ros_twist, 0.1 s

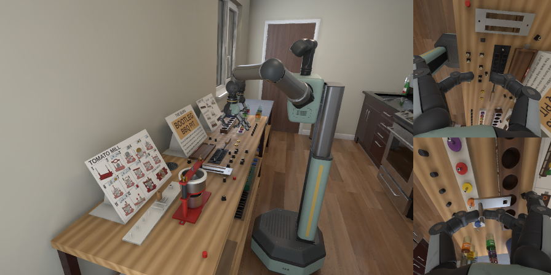R 524 -404 163, 2 0 -100, 99 -10 2, 4, tips 0 -13 128, 23 82 143, 0 9 131, -23 79 144. L 430 316 254, 0 -1 -100, 100 0 0, 27, tips 0 23 129, 23 -100 131, 0 -21 131, -23 -102 129. Base. Camera 155 1549 676, 30 -88 -36, -94 -33 1

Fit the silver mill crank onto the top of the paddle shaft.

right_twist: {linear: {x: -0.007, y: 0.205, z: 0.054}, angular: {x: 0.01, y: -0.01, z: 0.69}}
right_gripper: {position: 0.000}
right_thumb: {thumb_x: 0.000, thumb_y: 0.000, thumb_z: 0.000}
right_index: {index_x: 0.000, index_y: -0.014, index_z: 0.006}
right_middle: {middle_x: 0.000, middle_y: 0.000, middle_z: 0.000}
right_ring: {ring_x: 0.000, ring_y: 0.000, ring_z: 0.000}
left_twist: {linear: {x: 0.000, y: 0.000, z: 0.000}, angular: {x: 0.00, y: 0.00, z: 0.00}}
left_gripper: {position: 0.027}
left_thumb: {thumb_x: 0.000, thumb_y: 0.000, thumb_z: 0.000}
left_index: {index_x: 0.000, index_y: 0.000, index_z: 0.000}
left_middle: {middle_x: 0.000, middle_y: 0.000, middle_z: 0.000}
left_ring: {ring_x: 0.000, ring_y: 0.000, ring_z: 0.000}
cmd_vel: {linear: {x: 0.000, y: 0.000}, angular: {z: 0.00}}
